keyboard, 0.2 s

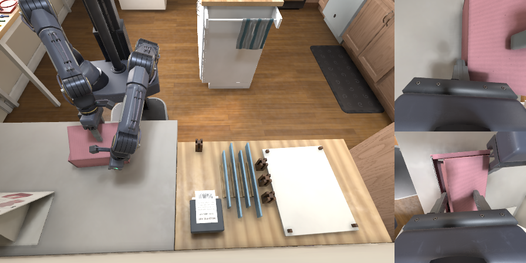R -392 711 419, 2 98 -22, 10 -22 -97, 63. L -345 779 315, -50 86 5, -5 -9 99, 0. Base. Camera 839, 1 86 51, 100 -2 0

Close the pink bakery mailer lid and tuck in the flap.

R> f8 w4 x1
